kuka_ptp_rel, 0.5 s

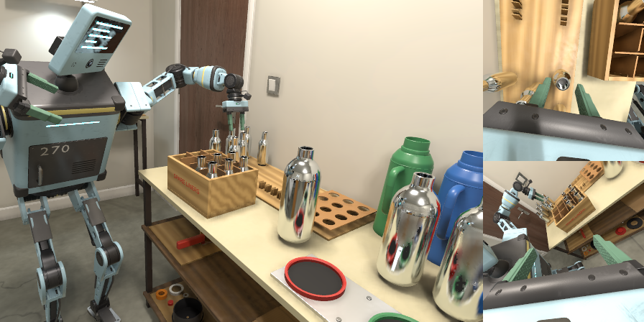R joints 149 58 -88 107 -27 62 -10, 437 -123 392, -6 88 -48, 84 -21 -50, 110. L joints 73 123 -45 97 122 -75 -32, 328 639 227, 26 -7 -96, -26 -96 0, 48. Torso joints 336. Base. Camera 1337 -351 542, -66 68 -32, 70 71 8

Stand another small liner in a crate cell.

L: PTP_REL {A1 1.66, A2 -1.31, A3 -8.58, A4 3.91, A5 -2.83, A6 8.17, A7 0.72}
